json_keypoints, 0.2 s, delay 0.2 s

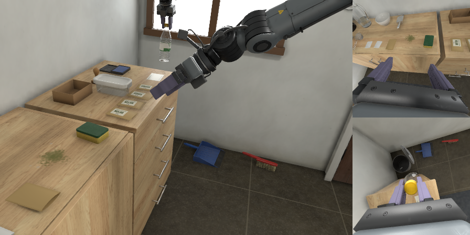R 54 -596 1042, -22 -22 -95, -70 71 0, 31. L 444 277 1053, 66 -33 -67, -64 -71 -29, 94. Base. Camera 732 921 1356, -41 -78 -48, -90 42 8
{"right": {"points": [80.6, -570.0, 1155.9, 72.4, -614.7, 1041.9, 36.5, -578.1, 1041.7]}, "left": {"points": [365.1, 316.8, 1133.6, 407.7, 237.1, 1036.2, 481.2, 317.8, 1069.0]}, "base": [0.0, 0.0, 0.000]}

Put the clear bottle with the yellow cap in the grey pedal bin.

{"right": {"points": [80.6, -569.7, 1156.2, 71.3, -613.3, 1042.2, 37.5, -578.8, 1041.9]}, "left": {"points": [365.2, 316.6, 1133.5, 407.8, 237.0, 1036.2, 481.3, 317.7, 1069.0]}, "base": [-7.0, -16.0, 0.011]}
